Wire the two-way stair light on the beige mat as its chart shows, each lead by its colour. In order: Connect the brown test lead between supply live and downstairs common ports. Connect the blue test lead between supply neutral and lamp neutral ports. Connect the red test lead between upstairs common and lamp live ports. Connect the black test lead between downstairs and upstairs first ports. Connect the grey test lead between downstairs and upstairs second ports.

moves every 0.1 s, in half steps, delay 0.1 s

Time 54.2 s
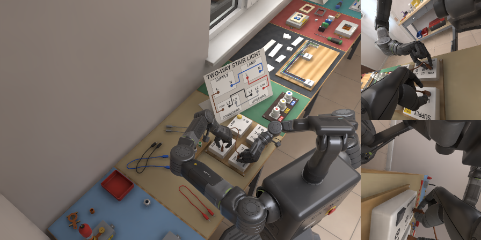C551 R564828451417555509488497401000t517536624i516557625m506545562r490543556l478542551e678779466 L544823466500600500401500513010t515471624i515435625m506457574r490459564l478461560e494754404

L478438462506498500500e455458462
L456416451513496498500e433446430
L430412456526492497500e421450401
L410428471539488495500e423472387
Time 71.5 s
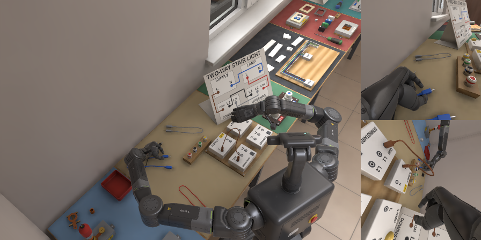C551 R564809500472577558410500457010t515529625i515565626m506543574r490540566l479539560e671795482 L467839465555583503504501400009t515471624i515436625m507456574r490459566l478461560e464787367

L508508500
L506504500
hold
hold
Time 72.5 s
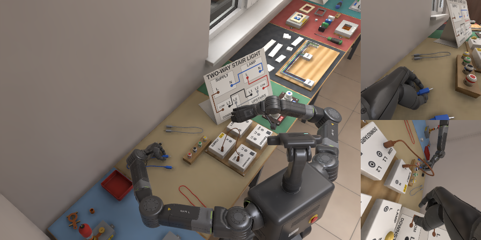C551 R564809500472577558410500457015t515526625i515567626m506544574r490540566l479539560e671795482 L468841466555583503505501400006t516469625i515439625m507456574r490459566l478461560e464788367

Lt498495500i500505500
Lt498494500i500505500
Lt498495498i500504498
Lt499488496i502511496m500500498r500500498l501500498
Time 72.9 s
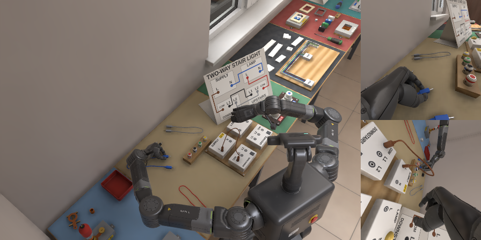C551 R564809500472577558410500457016t515525625i515568626m506544574r490540566l479539560e671795482 L468841466555583503505500400002t517467625i516442626m507456574r490459566l478461560e464788367

Lt500481493i503516493m500500497r500500497
L502498499t500481493l501500497
L501474498t500481493i503517493m500500497r500500497l501500497
L499440496501500504500t500481493m500500497r500500497
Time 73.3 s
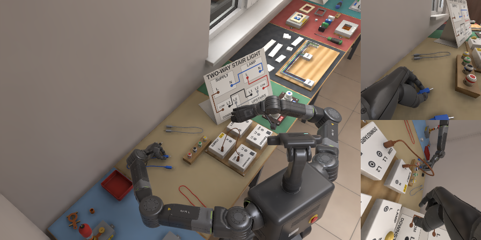C551 R564809500472577558410500457016t515525625i515568626m506544574r490540566l479539560e671795482 L469841465555583503504500400000t517465625i516444625m507456571r490459563l479461558e464788367

L498396493503504518500t500487496i502512496m500500497l500500498e496440480
L497370489506508535500t499492498i501508498m500500497r500500497l500500498e496424472
L496364486508512550500t500491497m500500497l500500498e500420466
L494374484510514559500t500489496i502511496m500500497r500499497l500499498e502426471
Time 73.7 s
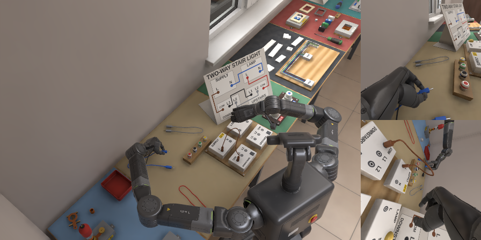C551 R564809500472576558410500457016t515525625i515568626m506544574r490540566l479539560e671795482 L467825465546589503502503400001t516465625i516443626m507456568r490460560l479461555e463778364

L494384484510514564500t501487496i502513495m500500497l500499498
L494390484512514566500t501485495i503515494m500500497r500499498
L495398482512514566500t501483494i503516493r500499498l500499499
L494400484510514564500t501481493i503517493m500499498l500499499
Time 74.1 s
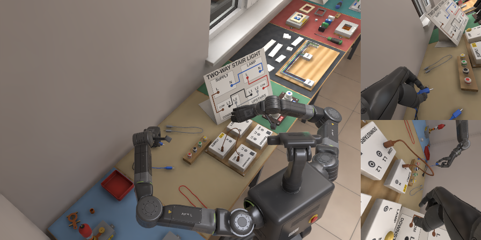C551 R564809500472577558410500457016t515525625i515568626m506544574r490540566l479539560e671795482 L465803462507599508491508401001t516465624i516443625m507456565r490459557l478460552e464765357

L496402484510516565500t502481493r500499499e510456480
L494402484512516566500r499499499l500499499e511458478
L495402482512514566500t502484495i503515495
L492398479512514564500t501490497i502509497
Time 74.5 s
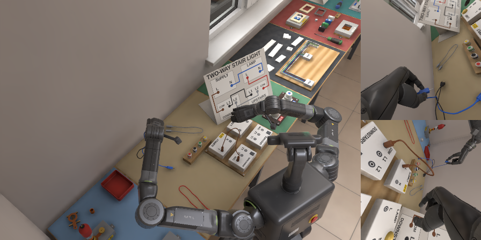C551 R564809500472577558410500457016t515525625i515568626m506544574r490540566l479539560e671795482 L462784459465592516477508403001t516465624i516443625m507455563r490458556l478459551e465757353

L490394478511514562500t501492498i501508498r500499500
L487392480510514559500i501509497
L488408484507510548500t501490497i501511496e508478486
L493434488505506533500t501488496i502513495e507482490
